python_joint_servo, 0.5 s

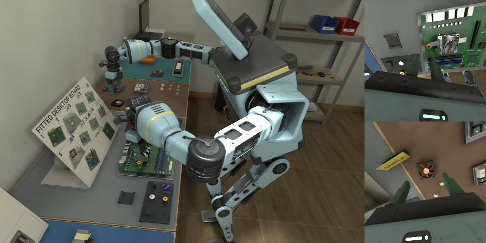R joints 118 35 -100 50 -83 85 -143, 652 -379 98, -1 0 -100, -40 -92 1, 82. L joints 114 40 -86 101 89 -93 -151, 510 189 125, 0 1 -100, -53 -85 0, 26. Torso joints 417. Base. Camera 491 896 764, -15 -81 -57, -99 14 7
right.servo_j([2.054, 0.619, -1.748, 0.867, -1.449, 1.477, -2.495])
right.gripper.move(0.082)
left.servo_j([1.982, 0.695, -1.506, 1.761, 1.551, -1.623, -2.640])
left.gripper.move(0.026)
torso.move(0.417)
base.move(0.000, 0.000, 0.000)

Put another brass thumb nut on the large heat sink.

right.servo_j([2.062, 0.622, -1.747, 0.875, -1.450, 1.481, -2.490])
left.servo_j([1.973, 0.917, -1.507, 1.929, 1.556, -1.615, -1.668])
left.gripper.move(0.029)
torso.move(0.415)
